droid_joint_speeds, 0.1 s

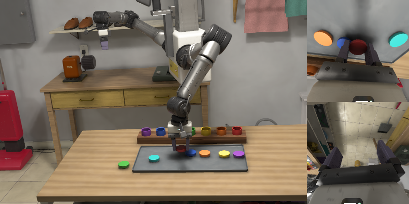R joints 125 51 -101 108 -64 98 -123, 453 -251 331, 0 0 -100, 0 -100 0, 94. L joints 10 119 -61 100 121 -42 50, 229 690 55, 0 1 -100, 96 -29 0, 43. Torso joints 340. Base. Camera 546 2113 763, -14 -93 -33, -98 18 -8

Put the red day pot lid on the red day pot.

[0.00, 0.00, 0.00, 0.00, 0.00, 0.00, 0.00, 0.00, 0.37, 0.44, -0.69, 0.53, 0.07, 0.33, -0.25, 0.60, 0.000, 0.000, 0.000, 0.00]
